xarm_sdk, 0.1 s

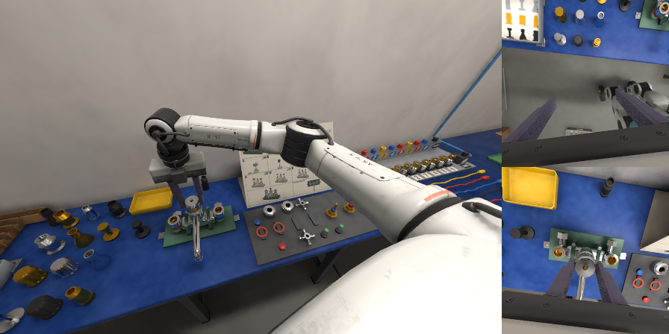R 528 -47 153, 0 0 -100, -25 -97 0, 46. L 320 360 311, 0 0 -100, 0 -100 0, 128. Base. Head -30 40. Camera 144 -42 576, 66 -38 -64, -50 -87 0
right.set_servo_cartesian([527.5, -47.4, 153.2, -180.0, 0.0, -14.3])
right.set_gripper_position(302)
left.set_servo_cartesian([319.7, 359.6, 311.5, 180.0, 0.0, 0.1])
left.set_gripper_position(850)
base.move(0.0, 0.0, 0.0)
head.move(-29.9, 40.1)

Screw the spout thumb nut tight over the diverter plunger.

right.set_servo_cartesian([527.5, -47.4, 148.2, -180.0, 0.0, -14.3])
right.set_gripper_position(265)
left.set_servo_cartesian([319.4, 359.6, 311.7, 180.0, 0.0, 0.1])
head.move(-29.7, 40.0)
